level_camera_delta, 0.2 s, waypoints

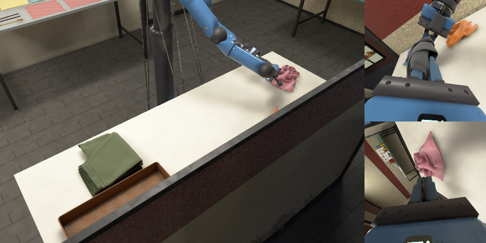R 568 1096 1555, 53 56 64, -55 80 -24, 12. L 495 1073 1620, 64 22 -73, -67 64 -39, 17. Base. Camera 1246, 0 69 72, 100 0 0

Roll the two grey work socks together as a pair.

R500500500500500500499 L495505498500500500512 B500500500
